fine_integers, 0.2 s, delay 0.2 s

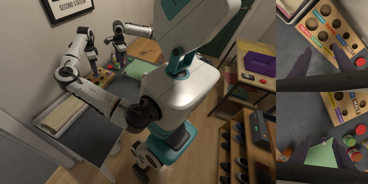R 531 -30 168, 5 -1 -100, 97 -22 5, 59. L 573 155 168, 5 -1 -100, 97 -22 5, 59. Base. Camera -110 403 728, 46 -47 -75, -67 -74 5
53119,-3004,16784,24196,19351,492,5858,57298,15515,16787,24243,19355,489,5881,0,0,0

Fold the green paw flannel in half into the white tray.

53126,-2901,16785,24178,19339,462,5857,57303,15618,16790,24215,19335,502,5882,-4,0,-1105
